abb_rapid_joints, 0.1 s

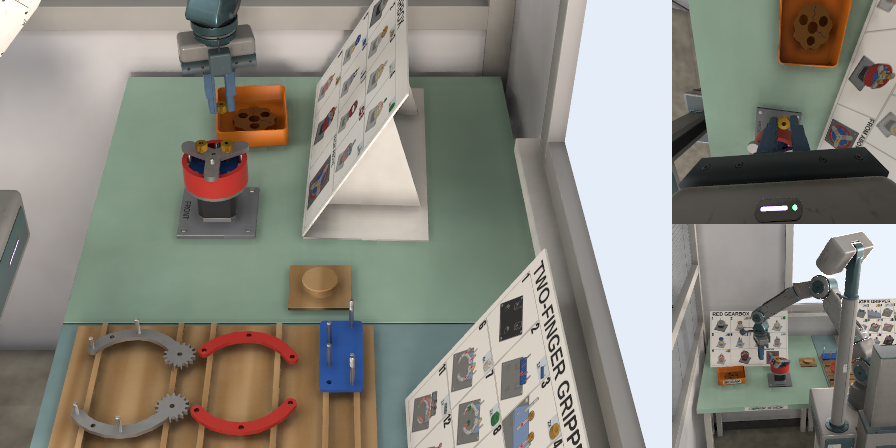R joints -33 42 23 91 -19 51 -41, 435 422 139, 1 0 -100, 97 24 1, 17. Torso joints 496. Base. Camera 631 -1023 1104, -1 77 -64, 100 1 0
MoveAbsJ [-33.0,41.6,22.7,90.6,-19.4,51.3,-41.1], vmax, fine, tool0;
g_MoveTo 16.5;
Set_torso [496.4];
Set_base [0.0,0.0,0.0];

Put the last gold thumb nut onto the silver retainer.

MoveAbsJ [-26.6,40.3,29.9,93.3,-24.0,52.5,-65.0], vmax, fine, tool0;
g_MoveTo 9.8;
Set_base [0.0,0.1,0.0];
